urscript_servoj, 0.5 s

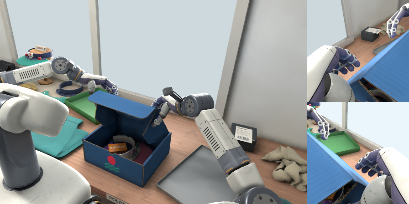R joints 92 54 -66 106 106 -56 32, 524 -93 254, -13 58 -81, 85 48 21, 70, tips 15 5 125, 21 89 126, 4 90 125, -12 90 122, -28 91 109. L joints 115 59 -96 102 129 -47 13, 530 130 253, -15 -57 -80, -83 52 -22, 70, tips 15 -5 125, 21 -89 125, 4 -89 125, -13 -90 122, -27 -91 108. Torso joints 521. Camera -184 -413 739, 80 37 -48, 45 -89 6
servoj([1.6112, 0.9450, -1.1472, 1.8536, 1.8579, -0.9770, 0.5671]) # right
rq_move(70) # right
set_thumb([0.015, 0.005, 0.125]) # right
set_index([0.021, 0.089, 0.126]) # right
set_middle([0.004, 0.090, 0.125]) # right
set_ring([-0.012, 0.090, 0.122]) # right
set_little([-0.028, 0.091, 0.109]) # right
servoj([2.0004, 1.0343, -1.6692, 1.7811, 2.2564, -0.8288, 0.2273]) # left
rq_move(70) # left
set_thumb([0.015, -0.005, 0.125]) # left
set_index([0.021, -0.089, 0.125]) # left
set_middle([0.004, -0.089, 0.125]) # left
set_ring([-0.013, -0.090, 0.122]) # left
set_little([-0.027, -0.091, 0.108]) # left
set_torso([0.521])

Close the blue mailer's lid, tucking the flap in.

servoj([1.4384, 1.1610, -1.1804, 2.2427, 1.5052, -0.6601, 0.6605]) # right
rq_move(77) # right
set_thumb([0.015, 0.007, 0.125]) # right
set_middle([0.004, 0.090, 0.126]) # right
servoj([1.9120, 1.2737, -1.7317, 2.1743, 1.9421, -0.4925, 0.2374]) # left
rq_move(76) # left
set_thumb([0.016, -0.007, 0.125]) # left
set_little([-0.028, -0.092, 0.108]) # left
